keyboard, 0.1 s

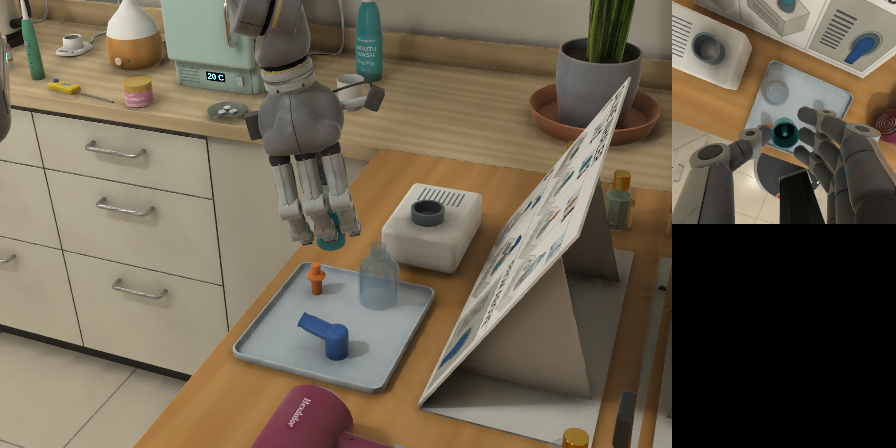R -25 545 944, 21 98 -3, -6 -2 -100, 34, tips 0 -28 175, 30 26 177, 0 29 178, -30 26 177. Camera 690, -1 51 86, 100 3 0

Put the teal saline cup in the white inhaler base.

> d17 r2 w16 x15
